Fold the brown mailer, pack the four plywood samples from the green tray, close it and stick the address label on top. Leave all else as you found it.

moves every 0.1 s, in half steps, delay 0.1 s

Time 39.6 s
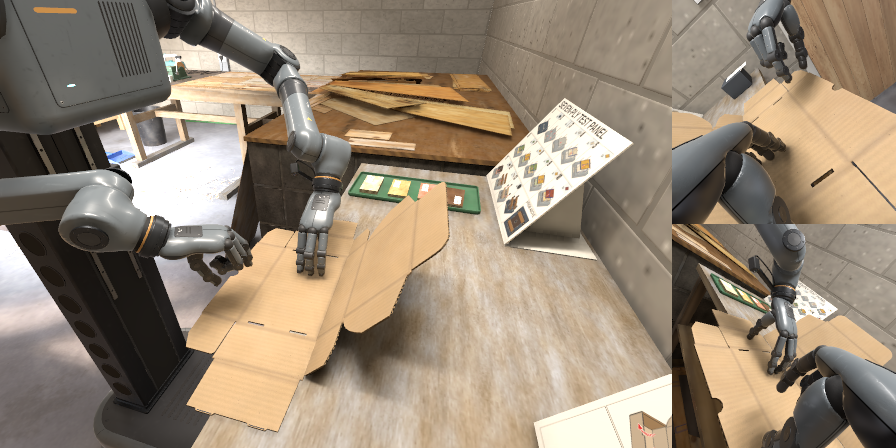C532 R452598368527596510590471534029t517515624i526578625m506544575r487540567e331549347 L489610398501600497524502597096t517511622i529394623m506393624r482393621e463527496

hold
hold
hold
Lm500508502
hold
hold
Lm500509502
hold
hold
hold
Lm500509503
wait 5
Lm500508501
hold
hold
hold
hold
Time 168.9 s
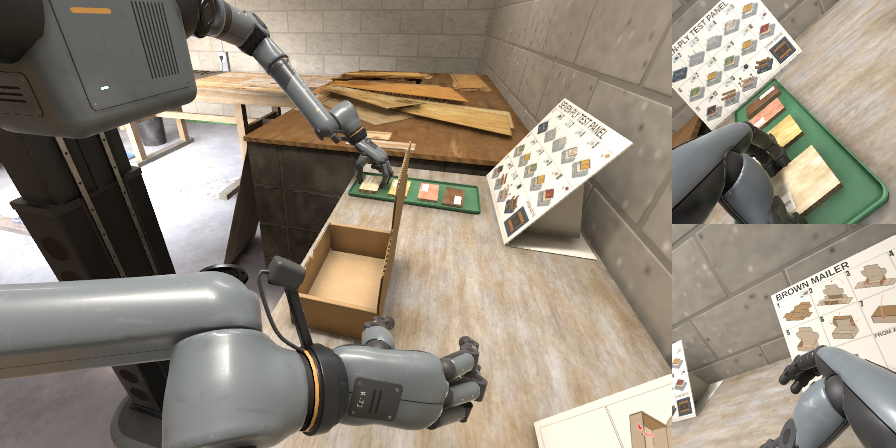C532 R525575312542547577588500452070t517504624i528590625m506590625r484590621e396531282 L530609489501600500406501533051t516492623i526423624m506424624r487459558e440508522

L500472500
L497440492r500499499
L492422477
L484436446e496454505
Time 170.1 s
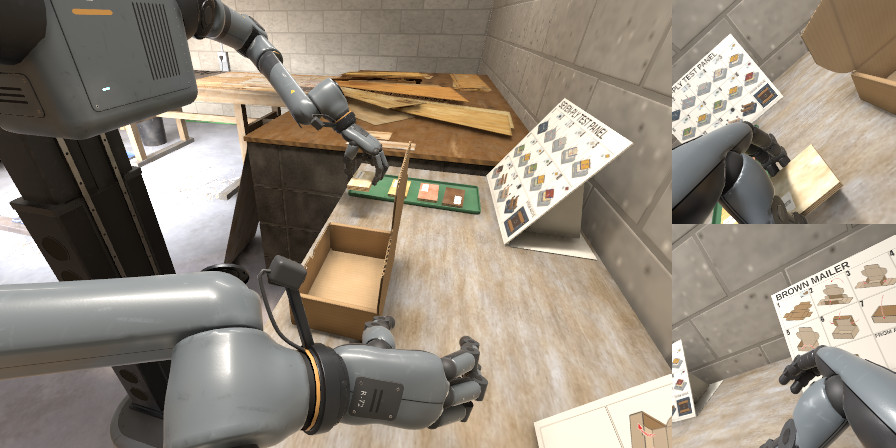C532 R525575312542547577588500452070t517504624i528590625m506590625r484590621e396532282 L519588449501600500405501531051t516491623i526423624m506424625r487458557e438510522

L474484407
L474484405e532564464
L474486405499500502500e536566454
L474490405499498502500e536570445
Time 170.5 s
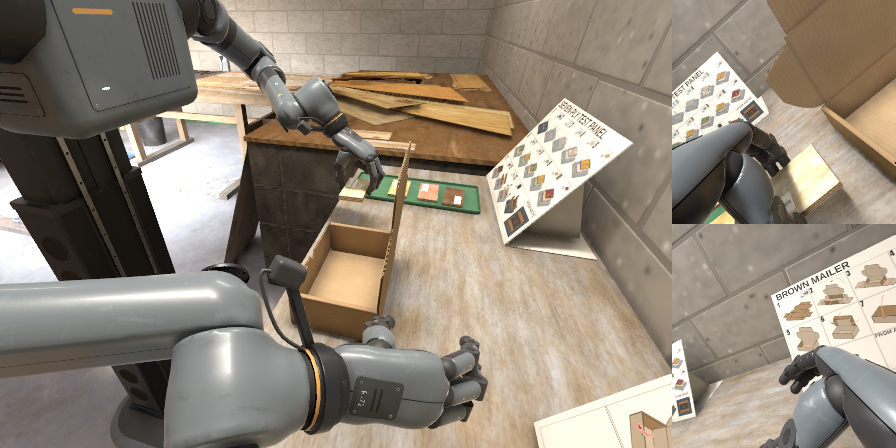C532 R525575312542547577588500452070t517504624i528590625m506590625r484590621e396532282 L513585428501600500405501531051t516491623i526423624m506424625r487458557e443525515

L475494403e538570435
L477496404e538566429
L479498405e538560425
L481500405e536552418
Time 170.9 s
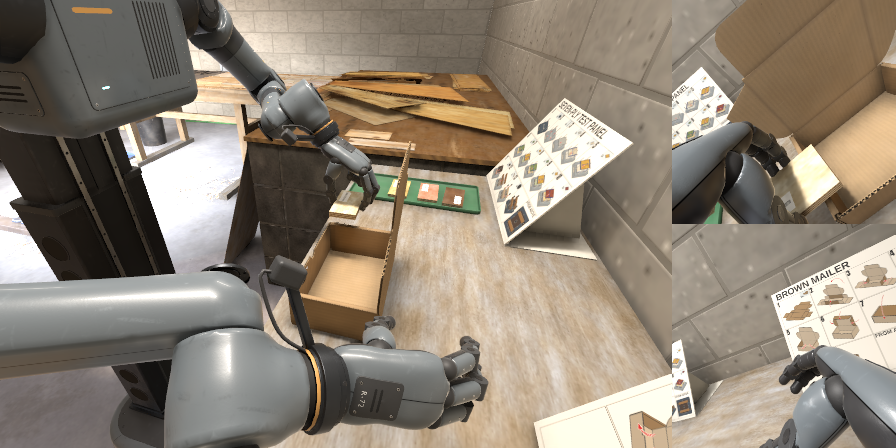C532 R525575312542547577588500452070t517504624i528590625m506590625r484590621e396531282 L508584407500600500405500530051t516491623i526423624m506424625r487458557e451541501

L482502404500498500500e534546412
L484504402e533538410
L488506404e530530411
L492504421e523520425
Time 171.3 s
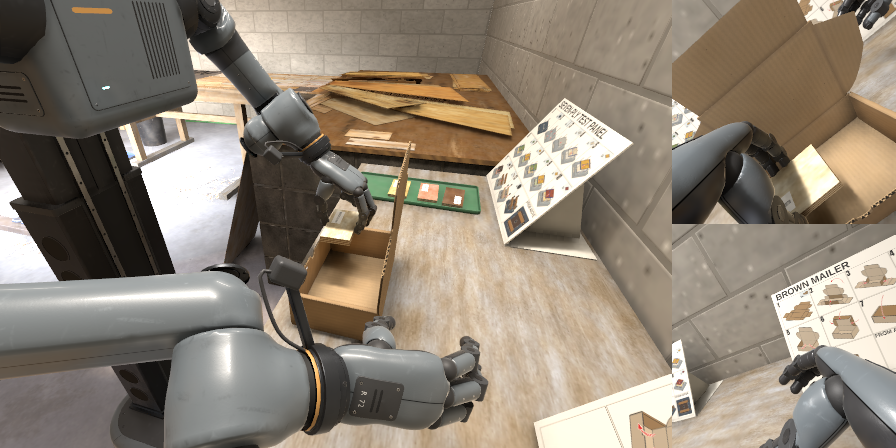C532 R525575312542547577588500452070t517504624i528590625m506590625r484590621e396531282 L504584385500600501404500529051t516491623i526423624m506424625r487458557e459551482

L494504441e514512445
L495502470497500501500e508504471
L499500493e501502492
Le498500499
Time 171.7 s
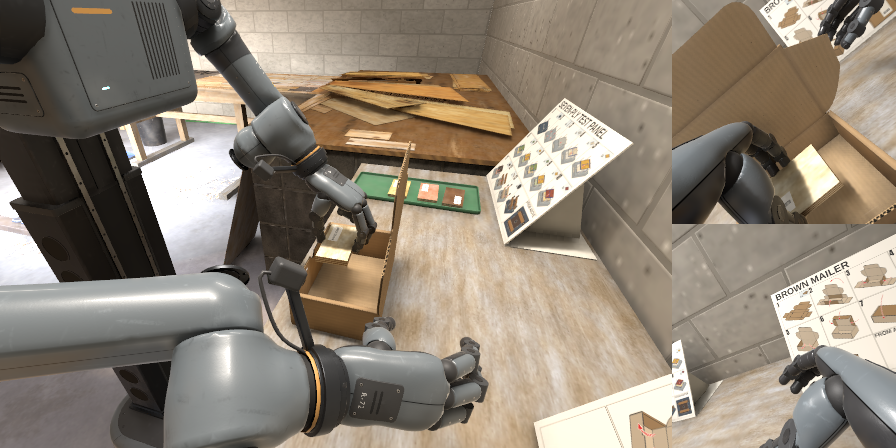C532 R525575312542547577588500452070t517504624i528590625m506590625r484590621e396531282 L503585374500600501404500529051t516491623i526423624m506424625r487458557e463554469

hold
hold
hold
L503536499501500498500
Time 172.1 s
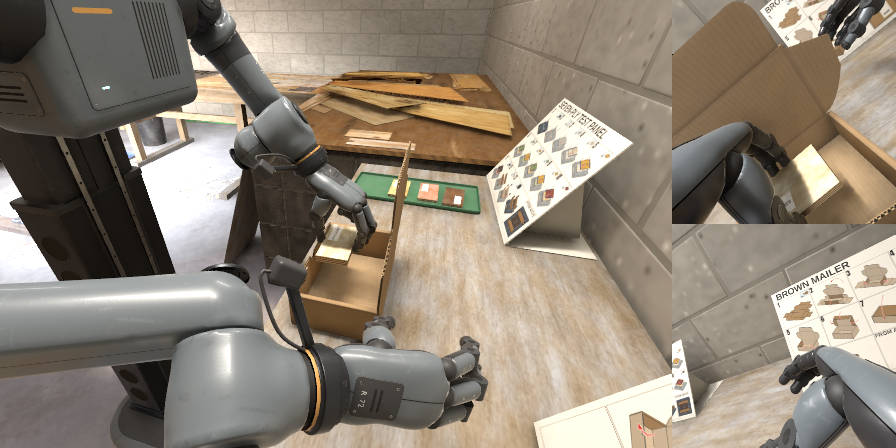C532 R525575312542547577588500452070t517504624i528590625m506590625r484590621e396531282 L503585374500600500404500529051t516491623i526423624m506424625r487458557e463554469

L505572498
L505586498
L505582498499500497500e488506502
L504564500e493504501
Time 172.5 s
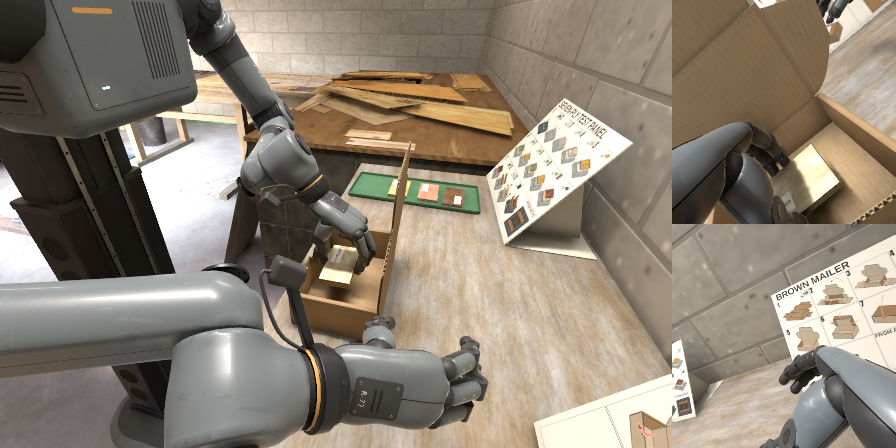C532 R525575312542547577588500452070t517504624i528590625m506590625r484590621e396531282 L504600374501600501404500529051t516491623i526423624m506424625r487458557e460555469

L502544501e494502500
L500526500e496502500
L498516499
hold
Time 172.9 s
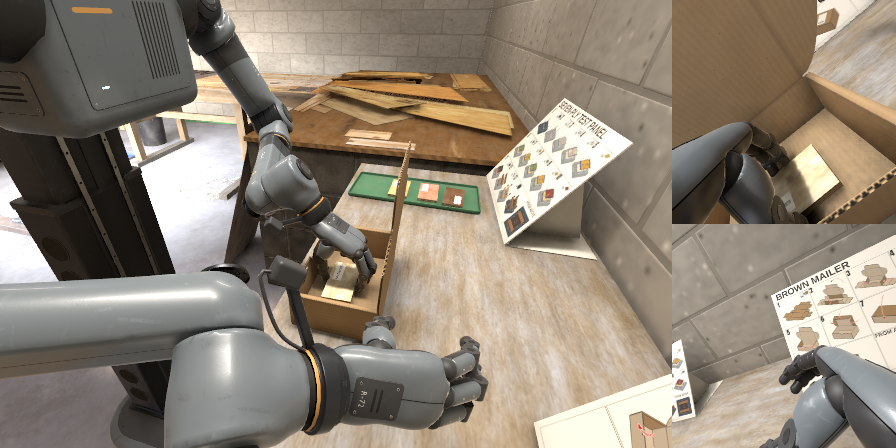C532 R525575312542547577588500452070t517504624i528590625m506590625r484590621e396531282 L505609374501600500404501529051t516491623i526423624m506424625r487458557e459556469

hold
hold
L499504502
L499506502
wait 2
L502502501t502489500i500505500m500506499r500499500
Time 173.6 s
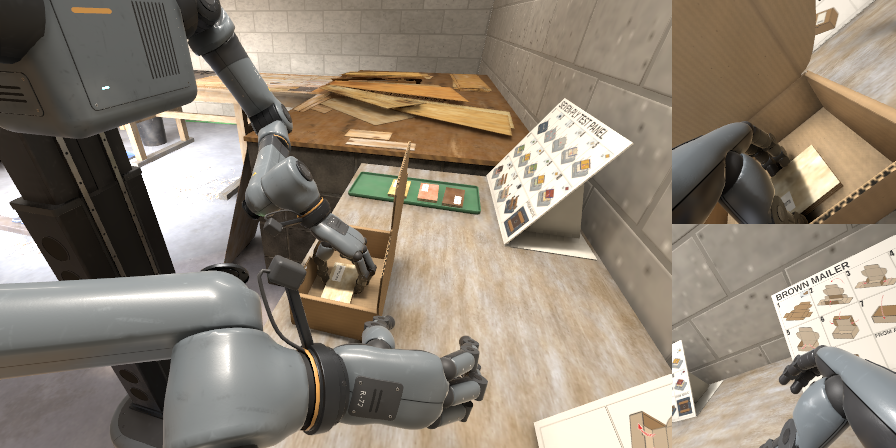C532 R525575312542547577588500452070t517504624i528590625m506590625r484590621e396531282 L504609374501600500404501529051t516491623i526423624m506424625r487458557e459556469

L500498500t501496500i500502500m500502500r500499500
L500496500t500501500i500499500m500499500r500501500
L500492500i500499500m500499500r500501500
L499480502t499502500i500498500m500498500
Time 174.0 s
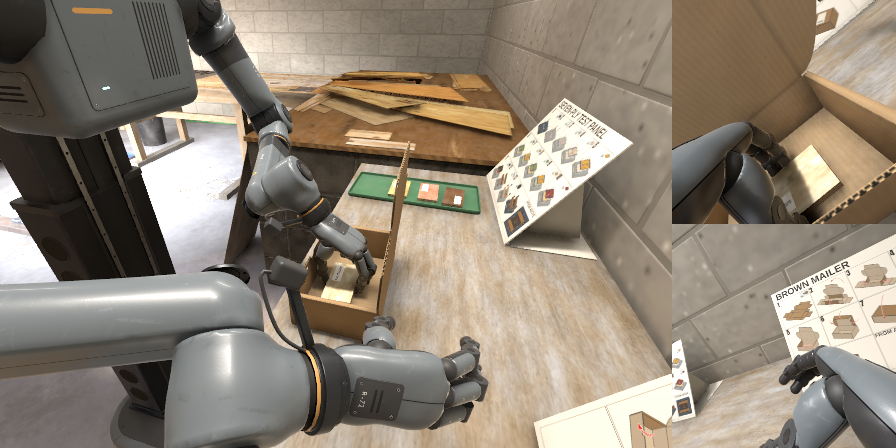C532 R525575312542547577588500452070t517504624i528590625m506590625r484590621e396531282 L504609374501600500404501529054t516493623i526422625m506423625r487458557e459556469

L499462502t500502500i500497500m500497500
L497434501t500504500i501494500m500493500r500500502
L497412507t500502500i501494500m500493500r500501505e517488507
L499412530t501499500r500501505e513484525
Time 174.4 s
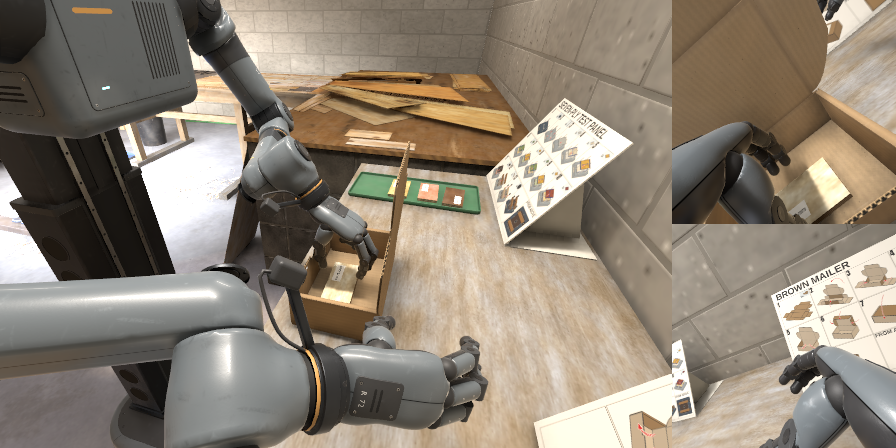C532 R525575312542547577588500452070t517504624i528590625m506590625r484590621e396531282 L504598374502600500404502529061t516495623i527417625m506418625r487458557e460556470

L499426554t501497500r500501506e502482546
L502454579i500499500r500501505e488478571
L508480596r500500504e475470587
L514494603r500500503e467460595
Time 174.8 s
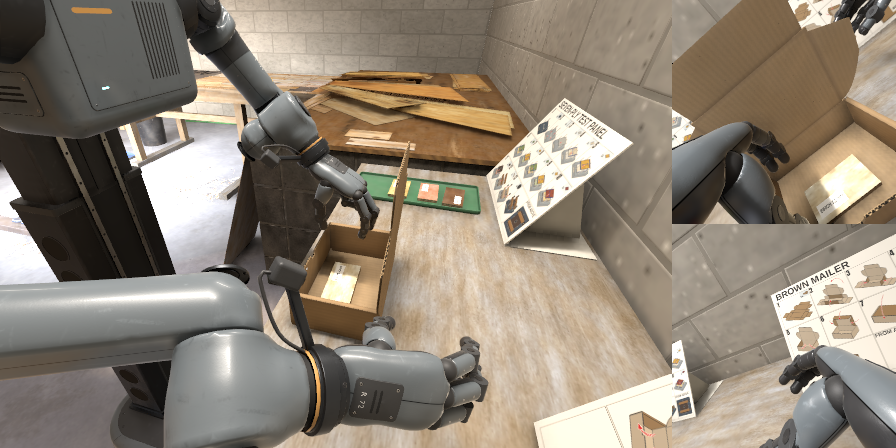C532 R525575312542547577588500452070t517504624i528590625m506590625r484590621e396531282 L504584388502600500404502529062t517493623i527415625m506414625r487460564e460551480

L518498603
L521500600500502500500
L524500599
L529502597
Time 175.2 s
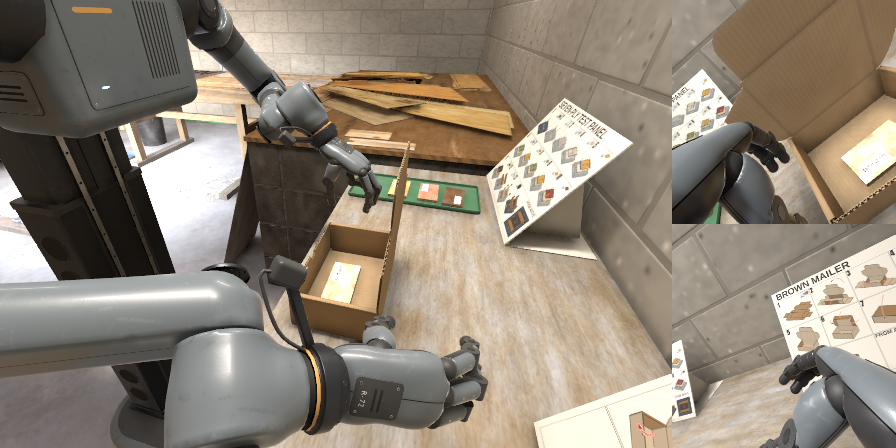C532 R525575312542547577588500452070t517504624i528590625m506590625r484590621e396531282 L509584410501600499405502530062t517493623i527414625m506414625r487460567e452541500

L536504595e475426561
L544506592
L549508590502502501500t500502500i500497500m500497500
L552508589t500504500i500495500m500494500
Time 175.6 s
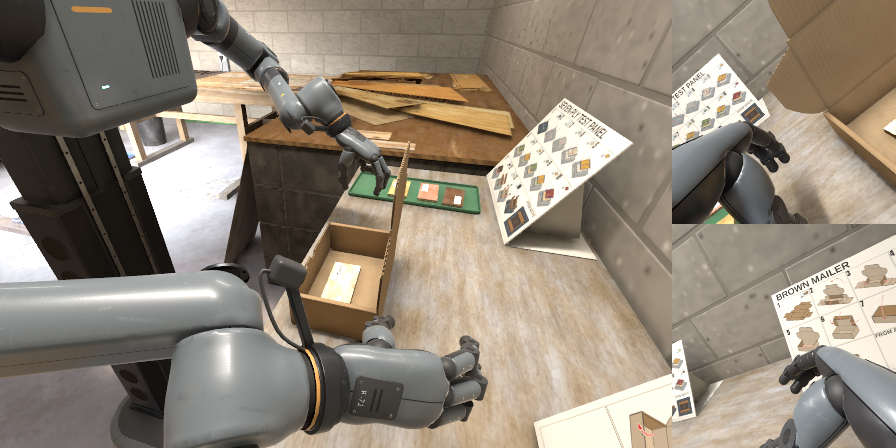C532 R525575312542547577588500452070t517504624i528590625m506590625r484590621e396531282 L517585431501600500405501530062t517493623i527414625m506414625r487460567e446525514

L553508587
L553510587t500503500
L553510587e503450514
L555508588
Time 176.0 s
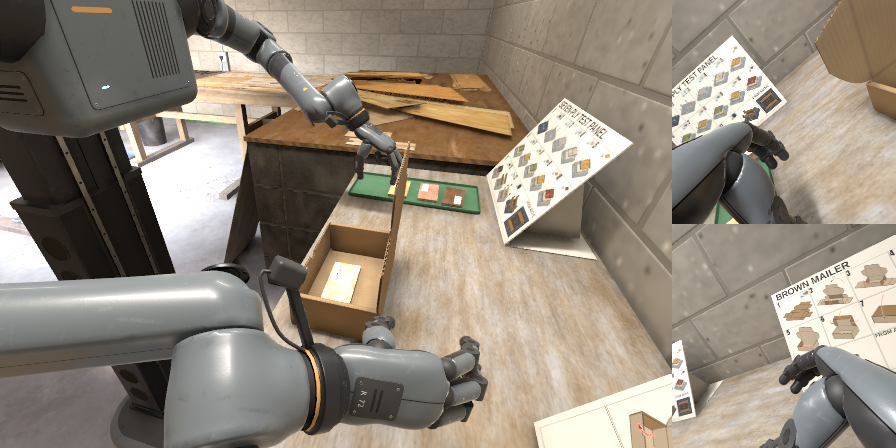C532 R525575312542547577588500452070t517504624i528590625m506590625r484590621e396531282 L529587451501600500405501531071t517497623i528410625m506409625r487460567e444513519

L555510586
L554516583500502500500
L554522583
L554528583
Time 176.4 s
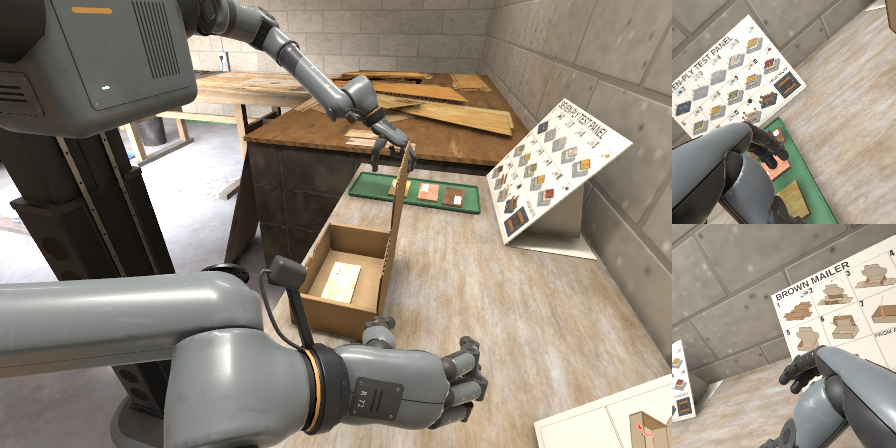C532 R525575312542547577588500452070t517504624i528590625m506590625r484590621e396531282 L540589467501600500405501531071t517497623i528410625m506409625r487460567e447505520

L548530576
L529518545
L509506515501500498500
hold
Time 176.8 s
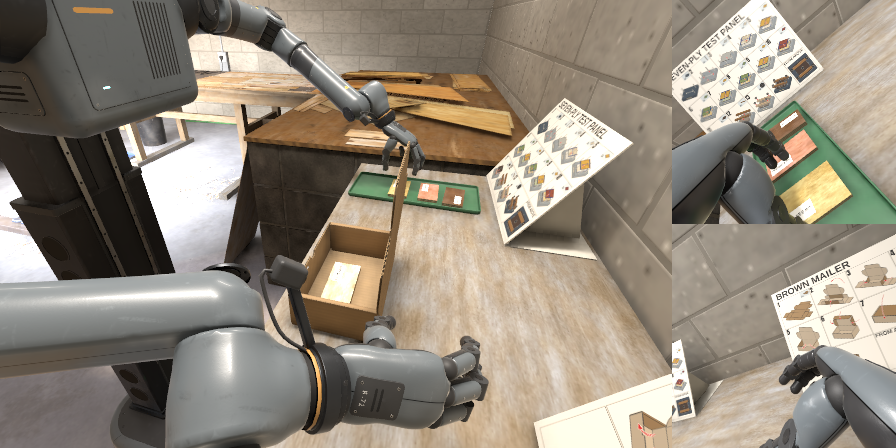C532 R525575312542547577588500452070t517504624i528590625m506590625r484590621e396531282 L550594483501600500405501532071t517497623i528410625m506409625r487460567e452505519

hold
hold
L500500500
L503518499i500499500
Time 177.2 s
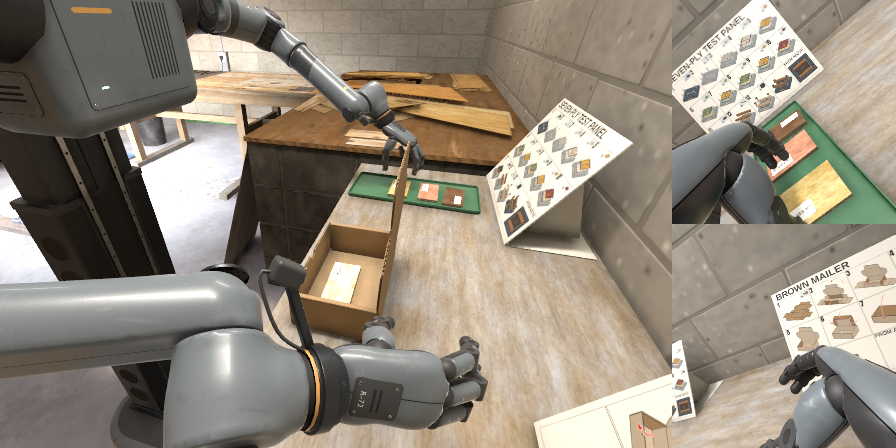C532 R525575312542547577588500452070t517504624i528590625m506590625r484590621e396531282 L550594483502600500405501532071t517497623i528410625m506409625r487460567e451505519

L505550498
L506564496
L505554498
L502540501
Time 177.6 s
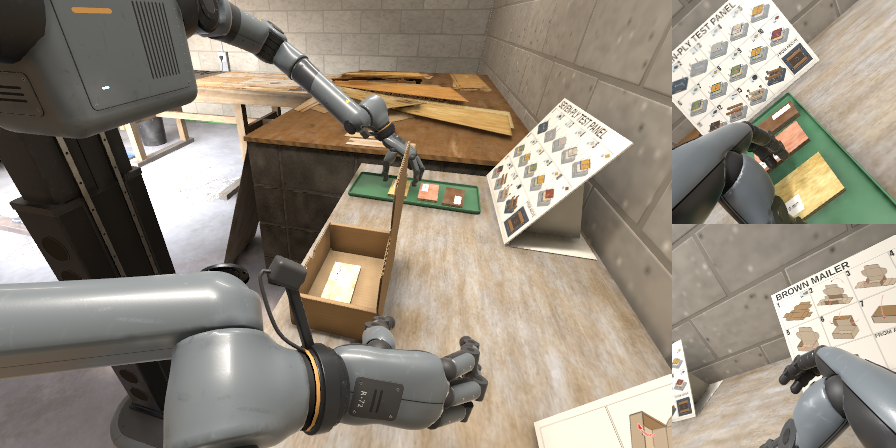C532 R525575312542547577588500452070t517504624i528590625m506590625r484590621e396531282 L551605482501600500405501532072t517497623i528409625m506409625r487460567e452513516

L499526502
L498514499
L498508499
hold
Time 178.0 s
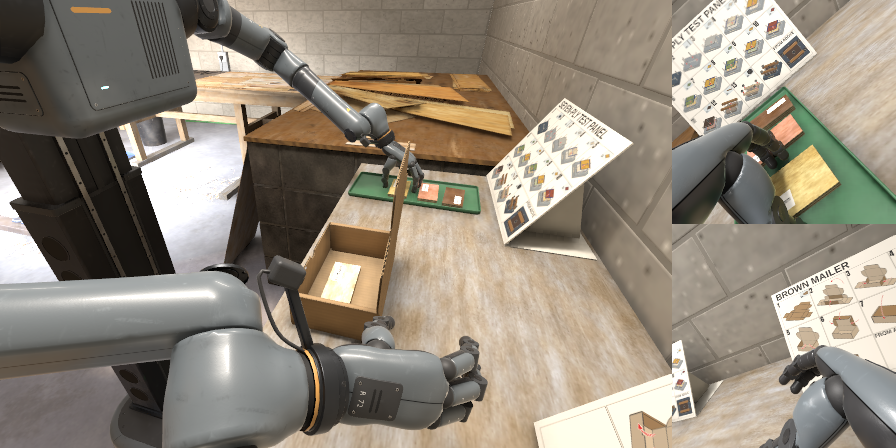C532 R525575312542547577588500452070t517504624i528590625m506590625r484590621e396531282 L551609482502600500405501532073t516498623i528409625m506409625r487460567e453518515

hold
Lt500493500i499506500m500505500
Lt500487500i499511500m500511500
Li499512500m500512500
L499508502t501487500i499512500m500512500
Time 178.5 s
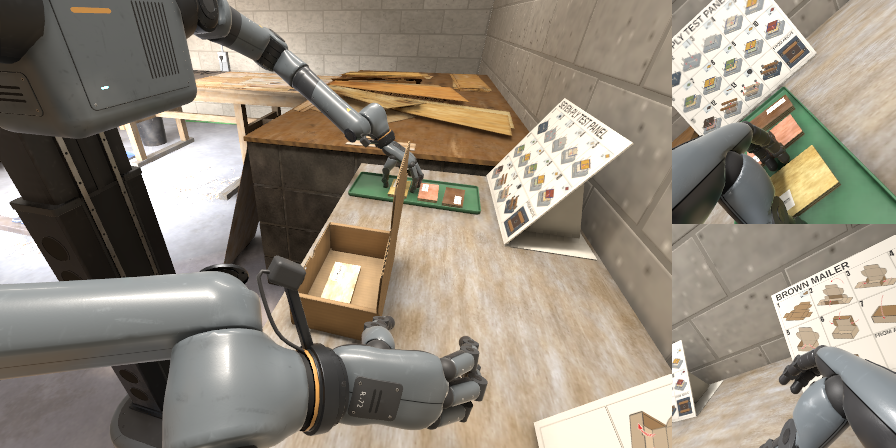C532 R525575312542547577588500452070t517504624i528590625m506590625r484590621e396531282 L551609482501600500405501532062t516495623i527416625m506415625r487460567e453518515

Lt501487500i500505500m500505500
Lt501498500i500501500m500505500
Lt501496501i500501500m500501500
Lt501491500i500504499m500504499r500500498
Lt501485499i499507499m500505498r500500497
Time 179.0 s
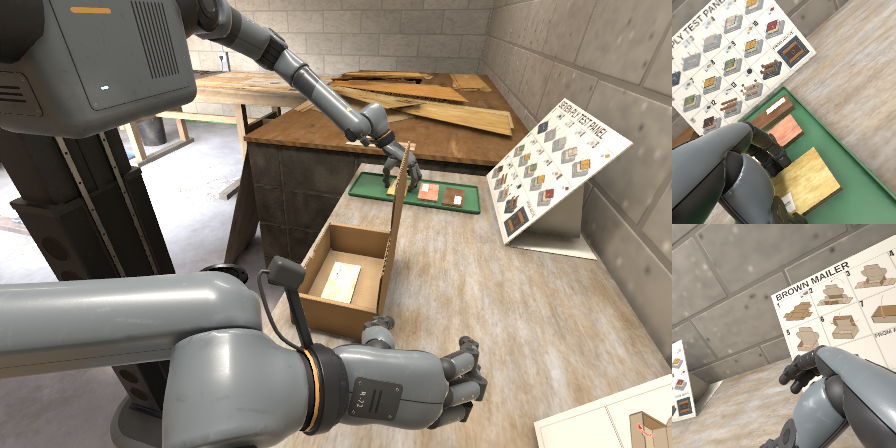C532 R525575312542547577588500452070t517504624i528590625m506590625r484590621e396531282 L551609482501600500405501532053t516492623i526422625m506422625r487460567e453518515

hold
Lt501484499i500506500m500506499r500500497
Li499507499r500500497
hold
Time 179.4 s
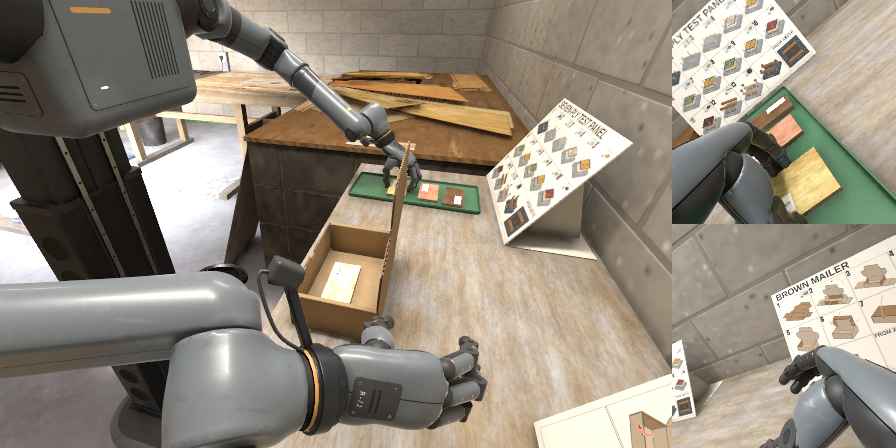C532 R525575312542547577588500452070t517504624i528590625m506590625r484590621e396531282 L551609482501600500405501532051t516491623i526423624m506423624r487460564e453518515

Lr500500497
hold
hold
L499492502r500499497
L498474499
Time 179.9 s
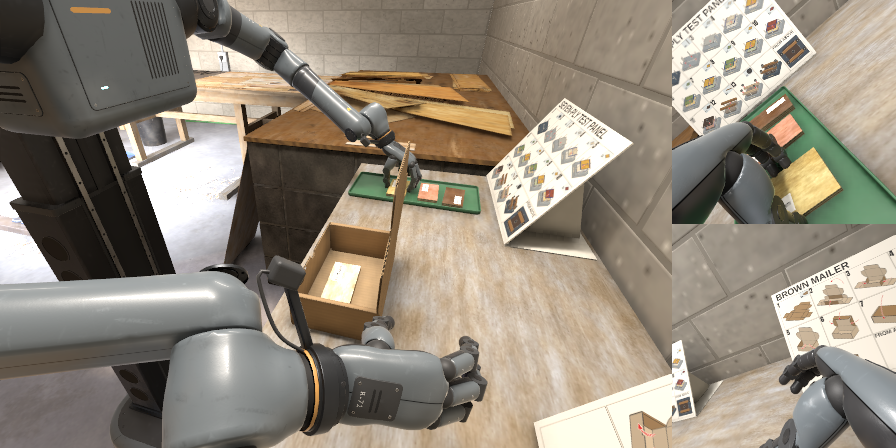C532 R525575312542547577588500452070t517504624i528590625m506590625r484590621e396531282 L551609482501600500405501532051t516491623i526424624m506423624r487460560e453517515

L495442491
L485420479
L468432452500500500500r500499499
L452462428
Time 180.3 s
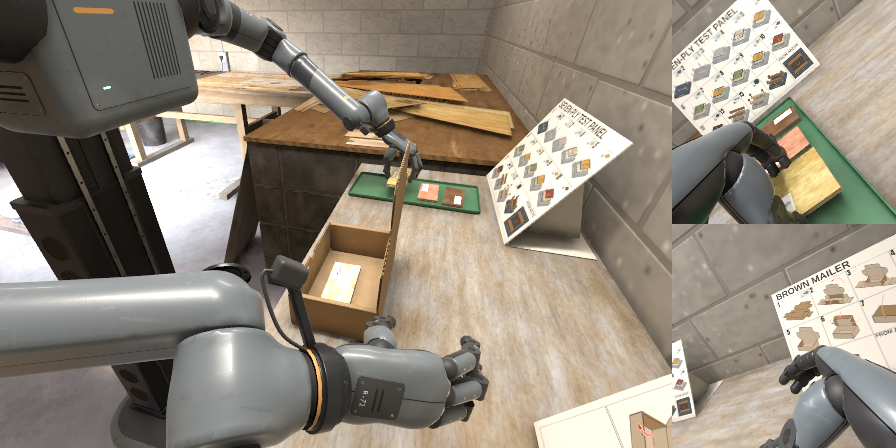C532 R525575312542547577588500452070t517504624i528590625m506590625r484590621e396531282 L549598480502600500405502532051t516491624i526423624m506423625r487459557e451510518

L447478419e480502507
L448484418
L446484417499498502500
L446484417
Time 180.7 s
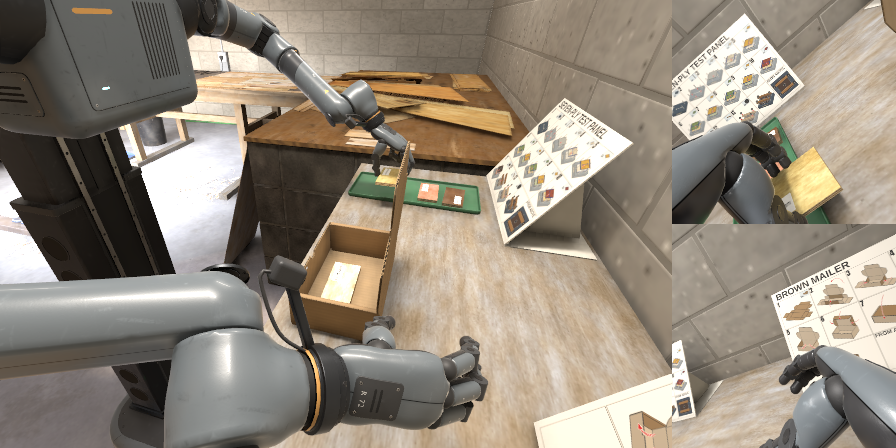C532 R525575312542547577588500452070t517504624i528590625m506590625r484590621e396531282 L538591463501600500405501531051t516491624i526423624m506423625r486458556e446510520

L446484417
L444486416
L446486417
L446484415500500500500
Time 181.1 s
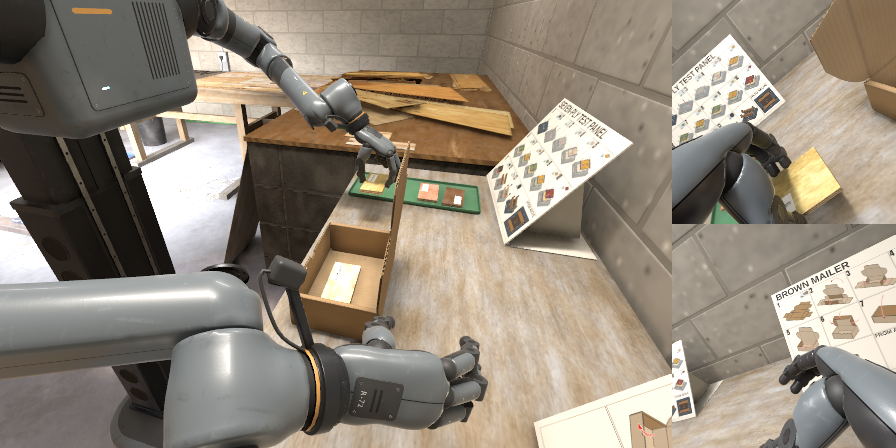C532 R525575312542547577588500452070t517504624i528590625m506590625r484590621e396531282 L528588447501600500405501530051t516491624i526423624m506423625r486458556e444517518

L448484416500498500500e513548473
L449486414
L455490410
L462494409499500502500
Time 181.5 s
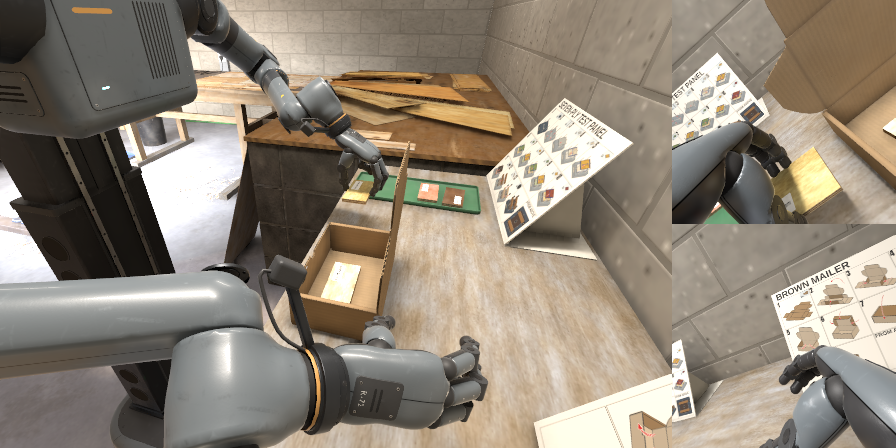C532 R525575312542547577588500452070t517504624i528590625m506590625r484590621e396531282 L514584426501600500404501529051t516491624i526423624m506423625r486458556e446529512

L470496405
L475498403
L480500401499500502500e542552415
L483502400e541544411
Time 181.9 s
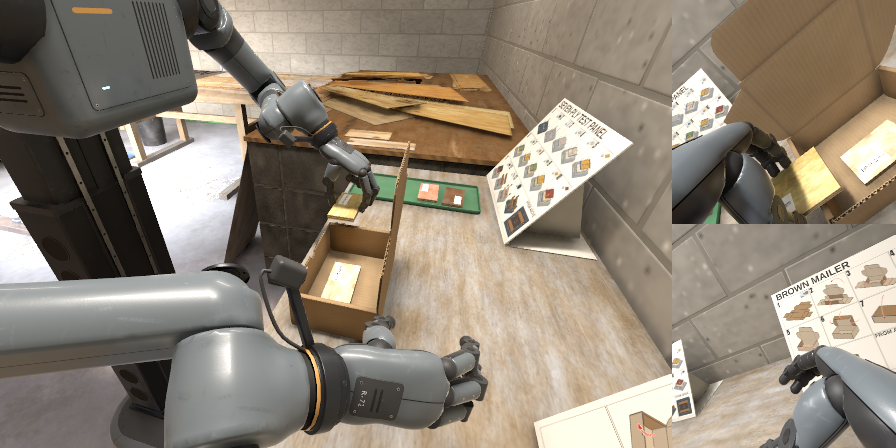C532 R525575312542547577588500452070t517504624i528590625m506590625r484590621e396531282 L508584407501600500404501529051t516491624i526423624m506423625r486458556e453544497

L485504401e536538407
L486506403500498500500e531530409
L490504420
L494504441
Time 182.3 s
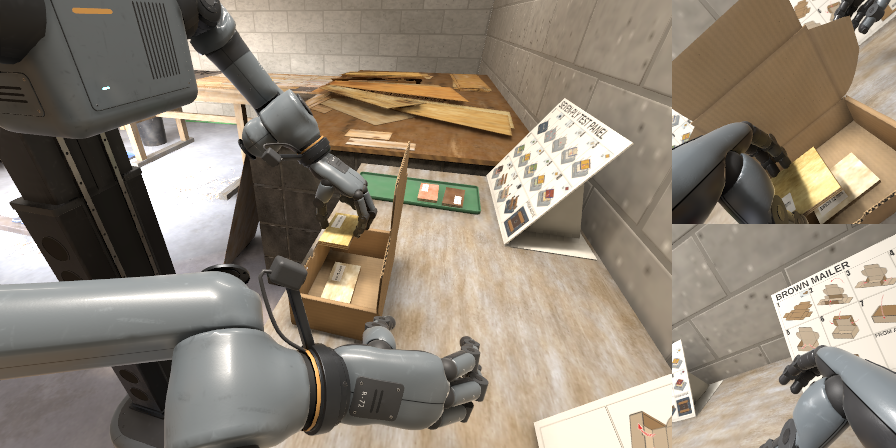C532 R525575312542547577588500452070t517504624i528590625m506590625r484590621e396531282 L504585383500600501404500528051t516491624i526423624m506423625r486458556e461552477

L496502468
hold
hold
L501500503
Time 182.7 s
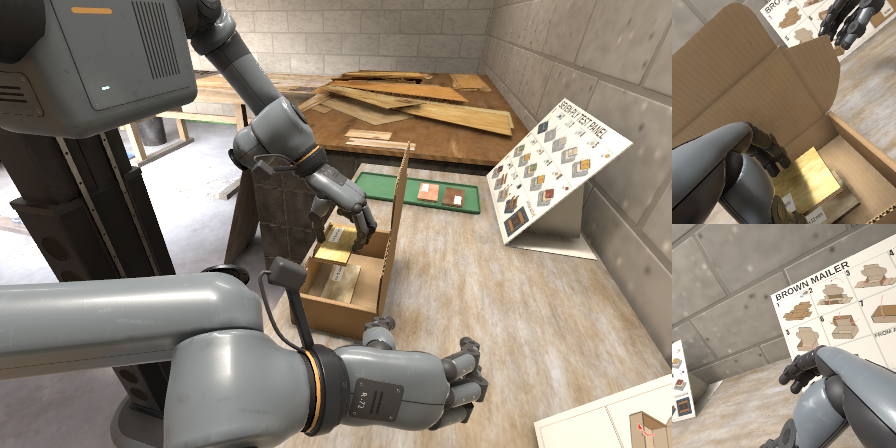C532 R525575312542547577588500452070t517504624i528590625m506590625r484590621e396531282 L503585374500600501404500528051t516491624i526423624m506423625r486458556e463554469

hold
hold
L503532499
L505562498
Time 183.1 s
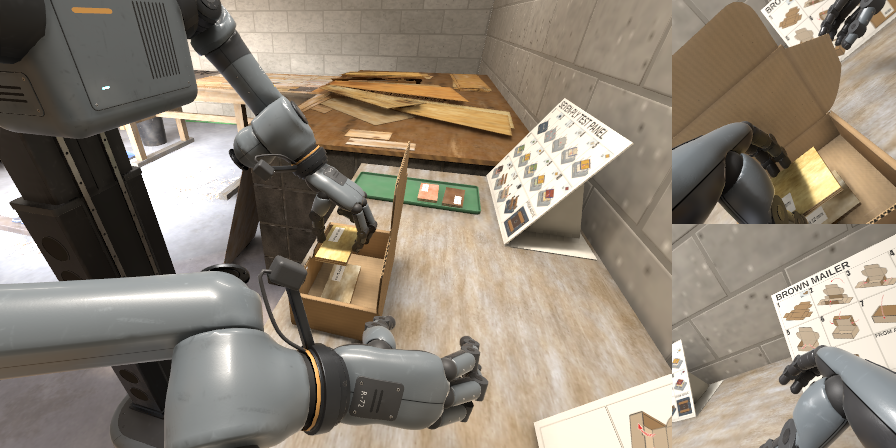C532 R525575312542547577588500452070t517504624i528590625m506590625r484590621e396531282 L503585374500600500404500528051t516491624i526423624m506423625r486458556e463554469

L507574499499500497500
L507570499e491504505
L503558499
L500540500
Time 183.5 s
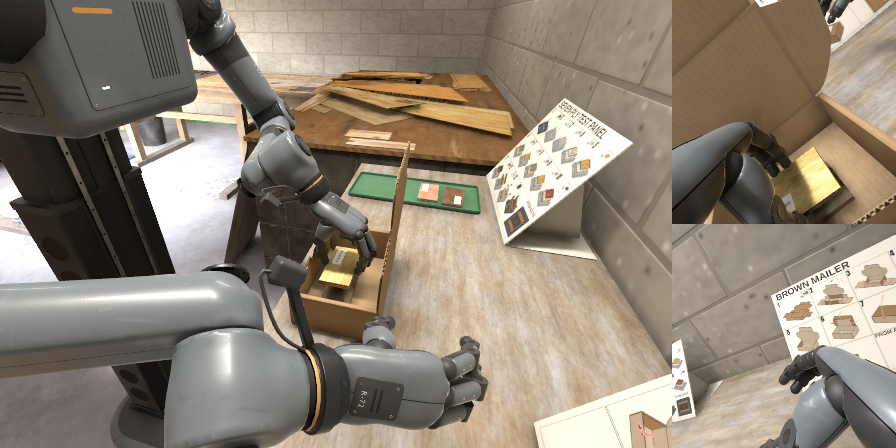C532 R525575312542547577588500452070t517504624i528590625m506590625r484590621e396531282 L504600374501600500404501528051t516491624i526423624m506423625r486458556e461555470

L499526502
L499516502
hold
L500502500
